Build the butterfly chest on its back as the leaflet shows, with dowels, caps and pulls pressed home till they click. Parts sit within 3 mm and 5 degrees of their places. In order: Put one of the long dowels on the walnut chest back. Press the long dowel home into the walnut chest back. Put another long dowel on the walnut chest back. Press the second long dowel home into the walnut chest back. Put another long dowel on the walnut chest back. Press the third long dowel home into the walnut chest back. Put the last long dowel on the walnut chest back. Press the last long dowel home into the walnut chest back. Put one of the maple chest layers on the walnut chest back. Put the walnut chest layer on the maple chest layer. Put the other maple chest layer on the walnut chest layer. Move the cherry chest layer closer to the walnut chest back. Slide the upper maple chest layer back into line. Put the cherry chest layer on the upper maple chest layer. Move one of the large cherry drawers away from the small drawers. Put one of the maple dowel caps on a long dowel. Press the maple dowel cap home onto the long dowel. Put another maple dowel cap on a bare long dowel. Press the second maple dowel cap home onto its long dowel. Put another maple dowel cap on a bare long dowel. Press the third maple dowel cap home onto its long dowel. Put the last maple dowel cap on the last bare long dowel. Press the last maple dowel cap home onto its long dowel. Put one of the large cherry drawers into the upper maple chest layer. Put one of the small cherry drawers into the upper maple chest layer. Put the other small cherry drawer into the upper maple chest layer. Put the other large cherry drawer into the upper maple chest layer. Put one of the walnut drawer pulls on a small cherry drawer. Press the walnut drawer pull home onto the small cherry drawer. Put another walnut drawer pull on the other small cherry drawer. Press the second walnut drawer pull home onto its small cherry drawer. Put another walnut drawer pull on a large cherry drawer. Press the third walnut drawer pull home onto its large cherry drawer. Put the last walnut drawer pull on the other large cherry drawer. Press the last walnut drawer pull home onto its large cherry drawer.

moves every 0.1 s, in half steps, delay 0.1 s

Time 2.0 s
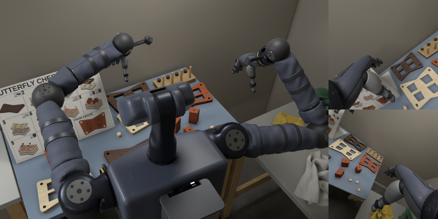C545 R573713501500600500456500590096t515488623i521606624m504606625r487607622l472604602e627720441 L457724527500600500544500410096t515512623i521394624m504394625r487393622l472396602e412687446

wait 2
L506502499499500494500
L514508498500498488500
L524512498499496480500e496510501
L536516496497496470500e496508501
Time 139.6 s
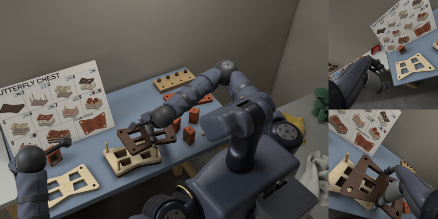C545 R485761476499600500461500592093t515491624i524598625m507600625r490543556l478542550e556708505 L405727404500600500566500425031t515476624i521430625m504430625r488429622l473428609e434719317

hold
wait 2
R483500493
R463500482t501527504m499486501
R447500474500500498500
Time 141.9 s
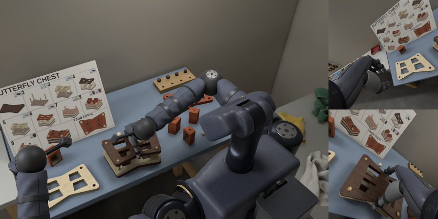C545 R471771469501600500461500592093t515491624i524598625m506599626r490543556l478542550e542715497 L405727404500600500566500425031t515476624i521430625m504430625r488429622l473428609e435719317

R500540500
R500532500
R502522500t500526504
R502510500
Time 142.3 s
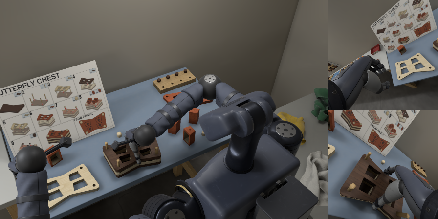C545 R471779469501600500461500592093t515491624i524598625m506599626r490543556l478542550e542719497 L405727404500600500566500425031t515476624i521430625m504430625r488429622l473428609e435719317

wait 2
R500502500t500519503i500487501m499490500
Rt500506502i500496501m500496501
Rt500499500i500501500m500501500
R502498498t500499499i500503500m500503500
R502490498t500499500i500503500m500503500e498486500
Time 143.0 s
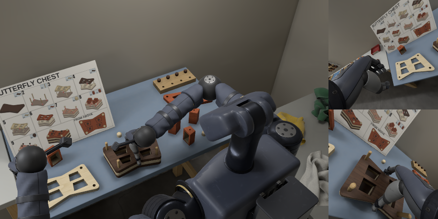C545 R471779469501600500461500592096t515488623i524601625m507601626r490543556l478542550e542719497 L405727404500600500566500425031t515476624i521430625m504430625r488429622l473428609e435719317

R500480500t500499500i500503500m500504500
R500466500
R502460500500500502500i500503499r500500503l500499501
R502474502m500501500r500500504l501498505
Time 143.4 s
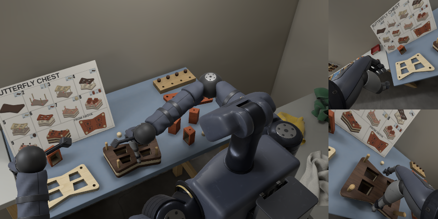C545 R471773469500600500461500592096t515488623i524604625m507605626r490543557l478542551e542715497 L405727404500600500566500425031t515476624i521430625m504430625r488429622l473428609e434719317

R500490500r500499504l501497505
Ri500501500r500497506l500498505
Rm500501499l500500503
Rl500500503
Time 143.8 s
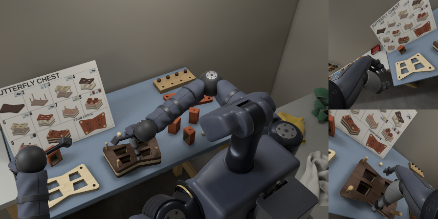C545 R471771469500600500461500592096t515487623i524607624m507606626r490540564l478539557e543715497 L405727404500600500566500425031t515476624i521430625m504430625r488429622l473428609e434719317

Rr500500502 Lt500504501i500495502m500498501r500501500
Rr500500502l500500502 Lt500515502i501483502m500489502r501513493l501505499
Lt500527500i502472500m501476502r502528475l504521489
Lt500530498i502472498m502470500r502527459l507534469
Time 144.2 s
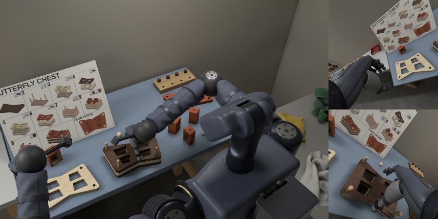C545 R471771469500600500461500592096t515487623i524606624m507606625r490540566l478539559e543715497 L405727404500600500566500425060t515490626i522413627m504418627r488445612l474436607e434719317

Lt500522497i502481497m502476498r502515456l505527459
Lr501504471l502510467
Lr500500487l499499482
Lm500498500r500499496l500498494
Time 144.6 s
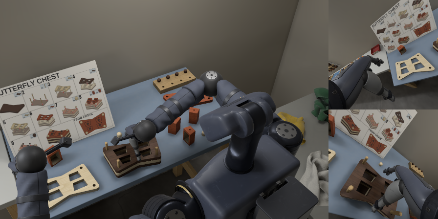C545 R471771469500600500461500592096t515487623i524606624m507606625r490540566l478539559e543715497 L405727404500600500566500425096t515512623i524394624m506395625r490460568l478461564e434719317

R500496500 L501504504r500500498l500500496
R500472500 L501524518500504500500r500500499l501500498
R502446502 L504550536500506500500
R512440508 L506570550500508500500
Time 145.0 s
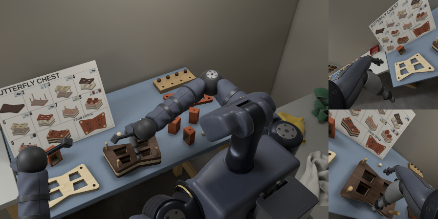C545 R471766469500600500461500592096t515487623i524606624m507606625r490540566l478539559e543712497 L405733408501600500564499423096t515512623i524394624m506393625r490460566l479461560e434719318

R525448514 L508582558500510500500l500500499
R549454528500498500500e550472530 L508586561500512500500
R570460541e574466541 L508588563500512502500
R585466551500498500500e592448540 L508588561502512502500
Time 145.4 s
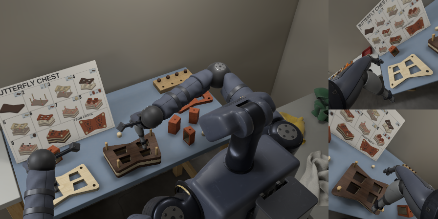C545 R480755475499600500460500592096t515487623i524606624m507606625r490540566l478539559e553705503 L406751420500600499558499418096t515512623i524394624m506393625r490460566l479461560e431716322

R592470552500498498500e602458538 L508588558502512500500
R592472552500498498500e607478535 L507586552502510500500
R590476552500496498500e612490530 L506582546500510502500
R590476552 L503570532500508502500
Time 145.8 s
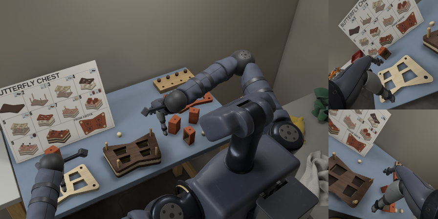C545 R500750486500600500458500591096t515487623i524606624m507606625r490540566l478539559e576699510 L408770432500600499551499414096t515512623i524394624m506393625r490460566l479461559e427713331

R592476552500498500500 L503554520502506500500
R591478550500498500500 L501530508
R591476550
R592476552500496498500e623508484
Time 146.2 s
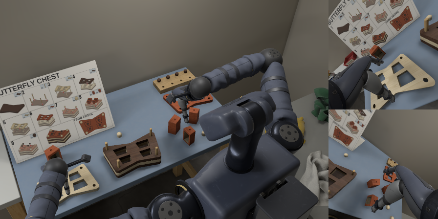C545 R520744497500600500457500590096t515487623i524606624m507606625r490540566l478539559e602701512 L408777434500600500548500413096t515512623i524394624m506393625r490460566l479461559e425713334

R590478552e626510475
R590478552500498500500e618518466
R590476552500498500500e613530461
R592476552
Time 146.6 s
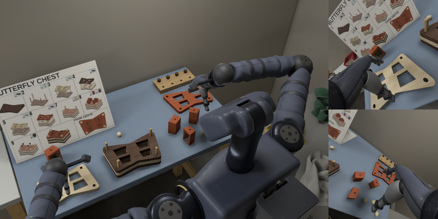C545 R539740508499600500455500589096t515487623i524606624m507606625r490540566l478539559e629705505 L408777434500600500549500413096t515512623i524394624m506393625r490460566l479461559e425713334

R592478554502498498500
R590478552502496500500
R590476552500496500500
R592476552
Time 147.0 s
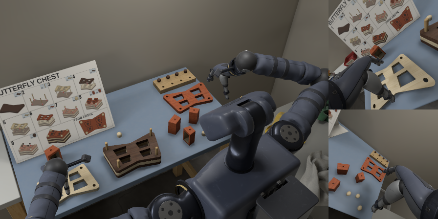C545 R559735519500600500453500588096t515487623i524606624m507606625r490540566l478539559e648711493 L408777434500600500549500413096t515512623i524394624m506393625r490460566l479461559e425712334

R590476552500498498500
R590478552
R587478550502496500500
R579480546
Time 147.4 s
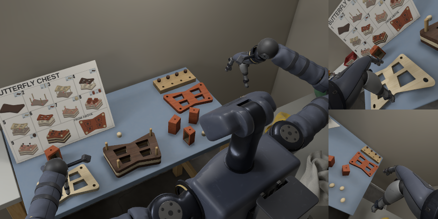C545 R578730530500600500451500587096t515487623i524606624m507606625r490540566l478539559e658715482 L408777434500600500549500413096t515512623i524394624m506393625r490460566l479461559e425712334

R565484536500498500500 L500500500
R536492520
hold
hold
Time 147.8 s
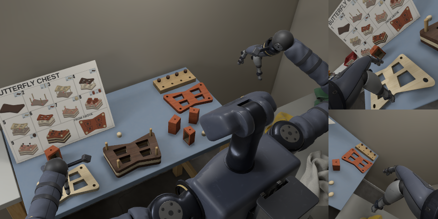C545 R587728535500600500450500587096t515487623i524606624m507606625r490540566l478539559e661716478 L408777434500600500549500413096t515512623i524394624m506393625r490460566l479461559e425712334

hold
R500500500 L502514500
L504530501
L502538502
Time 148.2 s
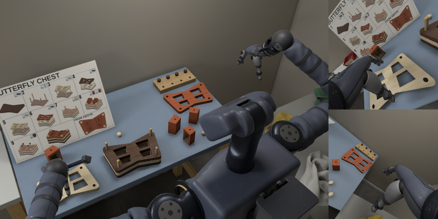C545 R587728535500600500450500587096t515487623i524606624m507606625r490540566l478539559e661716478 L408780434500600500549500413096t515512623i524394624m506393625r490460566l479461559e425713335

L500536500
L500530500
L500522500
hold
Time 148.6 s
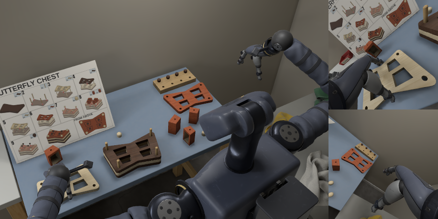C545 R587728535500600500450500587096t515487623i524606624m507606625r490540566l478539559e661716478 L408787435500600500549500413096t515512623i524394624m506393625r490460566l479461559e424714336

L500502500
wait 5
Lt500495501i500505501m500505500
hold
Lt500501500i500506501m500505500
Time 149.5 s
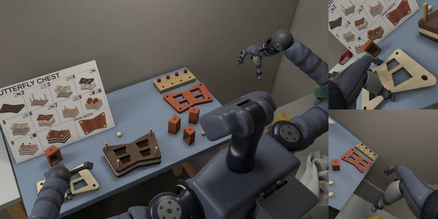C545 R587728535500600500450500587096t515487623i524606624m507606625r490540566l478539559e661716478 L408787435500600500549500413096t515509624i524398625m506396625r490460566l479461559e424714336

Li500501500m500505500
Lm500505500
Li500499500m500506500
Lt500496501i500501500m500501500
Lt500485504i500506502m500505501r500500499l500500499
Lt500475504i499511502m500510501r500500497l500500497
Lt501469503i499515502m500515500l501500497
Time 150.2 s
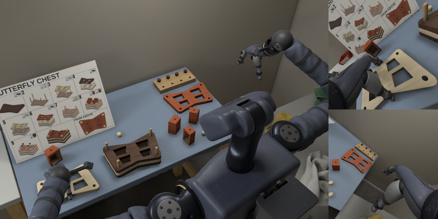C545 R587728535500600500450500587096t515487623i524606624m507606625r490540566l478539559e661716478 L408787435500600500549500413095t515510624i524400626m506400625r490460565l479461559e424714336

R500500500 Lm500515500r500500497
Lt501472503m500516500r500500497l501499498
Ll501500498
Lr500500497l500500498
Lr500500497l500500498
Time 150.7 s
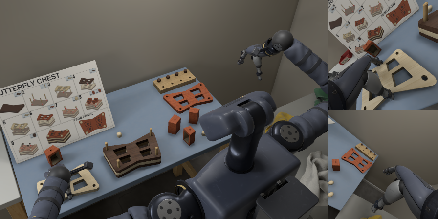C545 R587728535500600500450500587096t515487623i524606624m507606625r490540566l478539559e661716478 L408787435500600500549500413092t515508624i523401626m506401625r490460560l479461555e424714336

L500494500
L500484500500502500500r500499498l500499498
L500470500500510500500
L502462500500524500500
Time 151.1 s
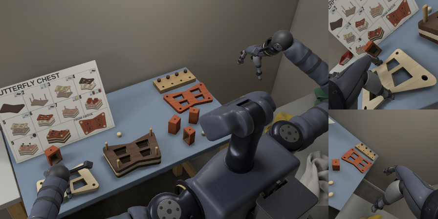C545 R587728535500600500450500587096t515487623i524606624m507606625r490540566l478539559e661716478 L408784435500600500546500411092t515508624i523401626m506401625r490459558l479460552e425714335

L504454501500538500500r499499499l500499499
L509446505500548500500
L516442510500554500500
L525444514500556500500t500472503m499515500r500499499
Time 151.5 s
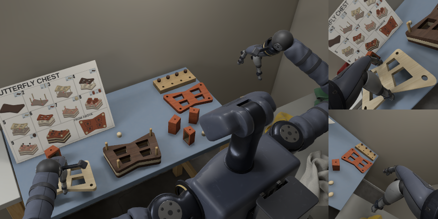C545 R587728535500600500450500587096t515487623i524606624m507606625r490540566l478539559e661716478 L410773435500600500514500401092t515508624i523401626m506401625r490459557l478459551e425712334

L533450517500556500500
L540458520500556500500
L544466523500556500500e489482534
L549472524500556500500e487480547
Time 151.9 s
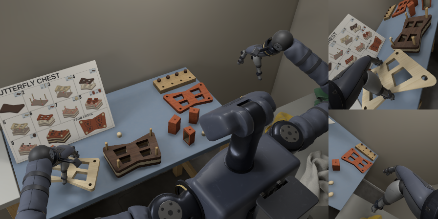C545 R587728535500600500450500587096t515487623i524606624m507606625r490540566l478539559e661716478 L418764440500600500473500404092t515508624i523401626m506401625r490458556l478459551e423710340

L551478526500558500500e488482549
L553486528500556500500e488486553
L553490528500556500500e489488559
L553492528500556500500
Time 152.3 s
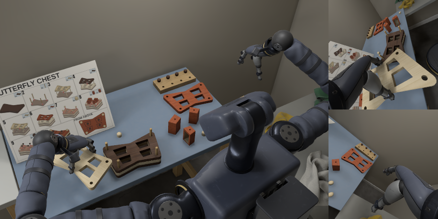C545 R587728535500600500450500587096t515487623i524606624m507606625r490540566l478539559e661717478 L430761446499600500436500423092t515508624i523401626m506401625r490458556l478459551e421706351

L553496528500556500500
L553500528500556500500
L553500528500556500500
L553500528500554500500e503490577
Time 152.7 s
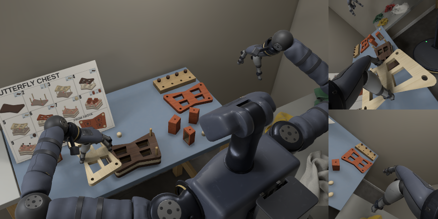C545 R587728535500600500450500587096t515487623i524606624m507606625r490540566l478539559e661717478 L441760452499600500410500457092t515508624i523401626m506401625r490458556l478459551e420706366

L555498527500554500500
L555498527500556500500
L553498528500556498500
L553498528500554500500
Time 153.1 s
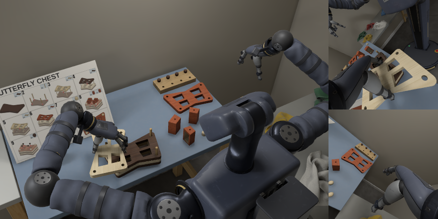C545 R587728535500600500450500587096t515487623i524606624m507606625r490540566l478539559e661717478 L453760458500600500400500497092t515508624i523401626m506401625r490458556l478459551e422705383

L553500528500554500500e524496583
L555500527500556500500e530492584
L555500527500556500500
L555498527500556500500
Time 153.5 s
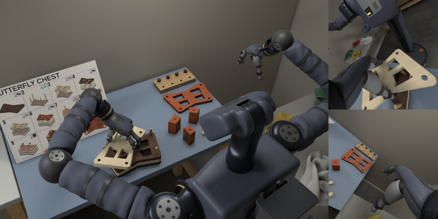C545 R587728535500600500450500587096t515487623i524606624m507606625r490540566l478539559e661716478 L465760464500600500407500538092t515508624i523401626m506401625r490458556l478459551e428705401

L553498528500554502500
L553498528500554502500e549496575
L553498528500556500500e555494574
L553498528500556500500t500473503i501514502r500499499e558498571
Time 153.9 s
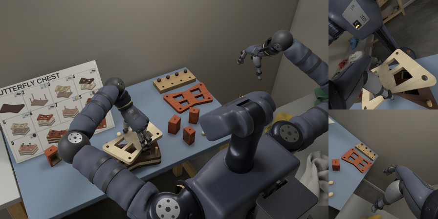C545 R587728535500600500450500587096t515487623i524606624m507606625r490540566l478539559e661716478 L476760470500600500431500572092t515508624i523401626m506401625r490458556l478459551e438705417

L551498526500552500500e557500562
L544500521500546500500e551500548
L531500515500532502500
hold
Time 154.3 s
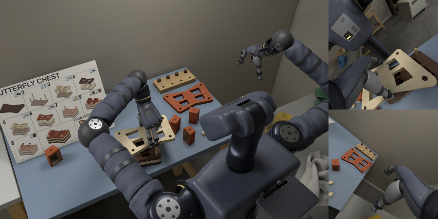C545 R587728535500600500450500587096t515487623i524606624m507606625r490540566l478539559e661716478 L485760475500600500458500591092t515508624i524401626m506401625r490457556l478459551e449705428

L502498500500502500500
hold
hold
hold
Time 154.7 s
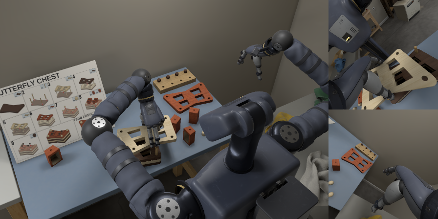C545 R587728535500600500450500587096t515487623i524606624m507606625r490540566l478539559e661716478 L486760475500600500459500591092t515508624i524401626m506401625r490457556l478459551e449705428

hold
hold
hold
L480498491
L462498480
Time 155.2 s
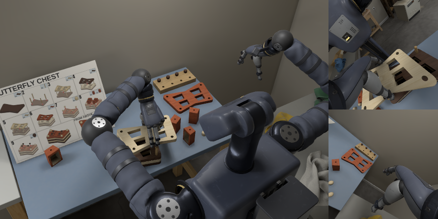C545 R587728535500600500450500587096t515487623i524606624m507606625r490540566l478539559e661716478 L485760475500600500459500591092t514508624i524401626m506401625r490457556l478459551e448705428

L447500472
L442502471e463498462
L452508478t502473503e473498470
L467512485500500500500e480504477
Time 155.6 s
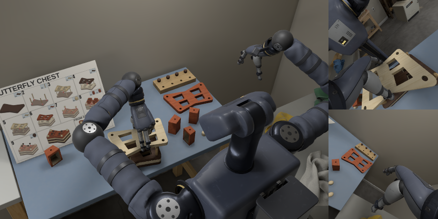C545 R587728535500600500450500587096t515487623i524606624m507606625r490540566l478539559e661716478 L474761469500600500459500591092t515508624i524401626m506401625r490457556l478459551e441705421

L485516492e490506489
L495514497
L500512498
L500510500
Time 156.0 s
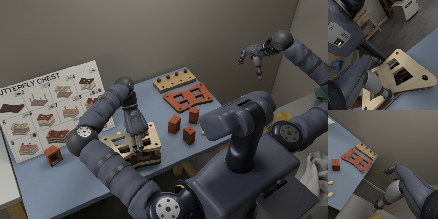C545 R587728535500600500450500587096t515487623i524606624m507606625r490540566l478539559e661716478 L471764468500600500459500591092t516508624i524401626m506401625r490457556l478459551e440706419

L500506500
hold
hold
hold
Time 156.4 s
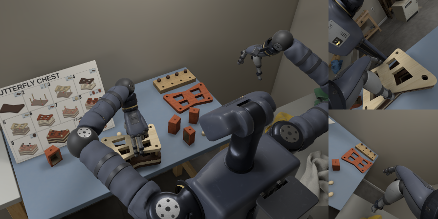C545 R587728535500600500450500587096t515487623i524606624m507606625r490540566l478539559e661716478 L471766468500600500459500591092t516508624i524401626m506401625r490457556l478459551e440707420

hold
L500504500
L500512500
L500520500
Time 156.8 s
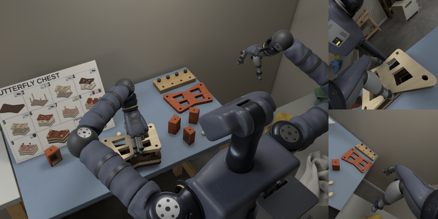C545 R587728535500600500450500587096t515487623i524606624m507606625r490540566l478539559e661716478 L471766468500600500459500591092t516508624i524401626m506401625r490457556l478459551e440708420

L500524498t500474503
L500526498
L500526500
L500522500
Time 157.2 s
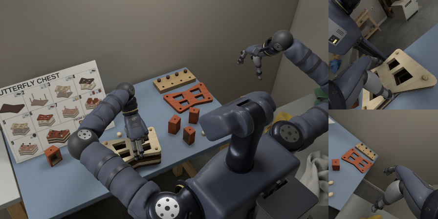C545 R587728535500600500450500587096t515487623i524606624m507606625r490540566l478539559e661716478 L471772468500600500459500591092t515508624i524401626m506401625r490457556l478459551e440711420

L500516500e500504498
L500508500e500500498
Le500498498
hold
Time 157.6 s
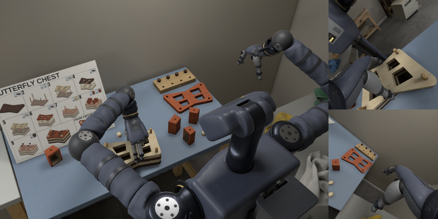C545 R587728535500600500450500587096t515487623i524606624m507606625r490540566l478539559e661716478 L471775468500600500459500591092t515508624i524401626m506401625r490457556l478459551e440712420

R500500500
L500502500t500481503i500511502m499511500
Lt500494502i500504501m500504501
L500504498t500501500i500499500m500499500
L500502500t500501500i500498500m500498500
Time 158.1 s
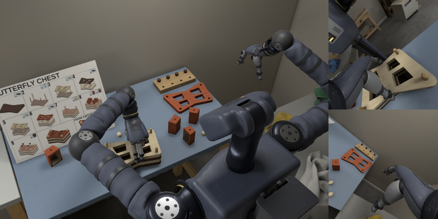C545 R587728535500600500450500587096t515487623i524606624m507606625r490540566l478539559e661716478 L471775468500600500459500591096t515511623i524401626m507401626r490457556l478459551e440712420

L500500500t500501500i500497500m500496500
L500490500t500502499i500497499m500496500
L500478498t500501500i500496499m500495500r500502504l500501502
L500466500r500501504l501502505
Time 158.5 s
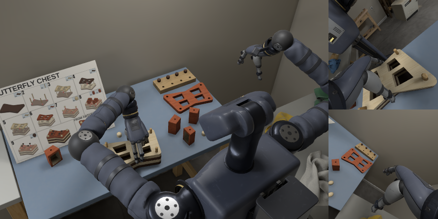C545 R587728535500600500450500587096t515487623i524606624m507606625r490540566l478539559e661716478 L471773468500600500459500591096t515513623i524398626m507396626r490458556l478459552e440711420

L500462500r500502507l500501504
L500474500
Lr500500504l500500502
Lr500500502
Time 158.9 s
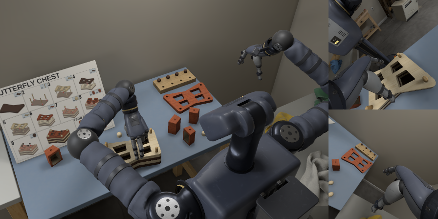C545 R587728535500600500450500587096t515487623i524606624m507606625r490540566l478539559e661716478 L471768468500600500459500591096t515513623i524394624m507394626r490459564l478460556e440709420

Lr500500502
R496502501 L500496500500498500500r500500502l500500502e502488500
R477516508 L498474498500492500500
R454534516 L495452495500484500500r500500501
R435548523 L483450485500466500500
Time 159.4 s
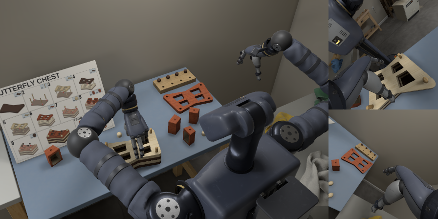C545 R584730537500600500450500587096t515487623i524606624m507606625r490540566l478539559e659716481 L471764467500600500455500589096t515513623i524394624m507394626r490459566l478460559e439705418

R423556527500502500500 L471460474500450500500
R417558528 L464468467500444500500l501501501e456484430
R417558526502502500500 L464472463500444500500e460480428
R421560527e449490547 L464474463500442498500e461486421
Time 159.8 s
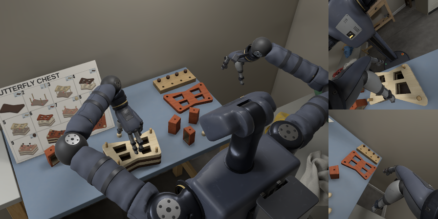C545 R568742542500600500451500587096t515487623i524606624m507606625r490540566l478539559e650714491 L465755462499600500427499568096t515513623i524394624m507394626r490460566l479461559e430702405

R422560529 L464476463500442498500e464492417
R422558529500502502500 L461478462500444500500e468494414
R419562528 L459480462500444500500e473496411
R421562527 L459482462500442500500e477500411
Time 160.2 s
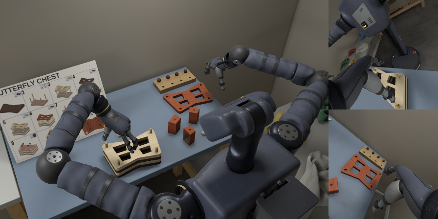C545 R551755549500600499452501588096t515487623i524606624m507606625r490540566l478539559e637714501 L457750454500600500405499531096t515513623i524394624m507394626r490460566l479461560e423700386

R425564527502502500500 L461482462500442500500e483500410
R431562526 L461482462500444500500e489500409
R441562522 L461482460500444500500e495500408
R458556515 L461482460500444500500
